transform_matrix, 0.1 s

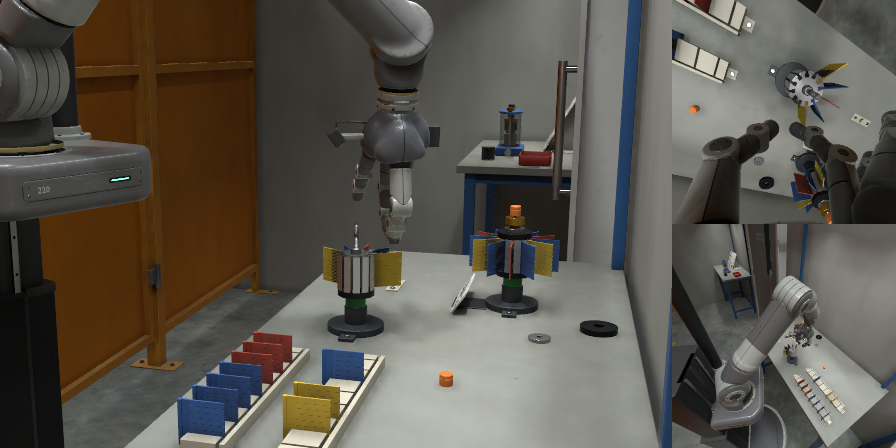R 448 374 1037, -10 8 -99, -72 68 13, 13, tips 0 -19 176, 30 123 158, 0 17 178, -30 121 160. Base. Camera 1180 -691 1296, -61 77 -20, 79 62 0
matrix: -0.682 -0.724 -0.097 0.448 -0.731 0.677 0.083 0.374 0.005 0.127 -0.992 1.037; gripper: 0.013; thumb: 0.000 -0.019 0.176; index: 0.030 0.123 0.158; middle: 0.000 0.017 0.178; ring: -0.030 0.121 0.160
base: 0.000 0.000 0.000

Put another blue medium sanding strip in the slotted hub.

matrix: -0.738 -0.669 -0.090 0.470 -0.675 0.732 0.090 0.325 0.006 0.127 -0.992 1.037; index: 0.030 0.124 0.157; ring: -0.030 0.125 0.157
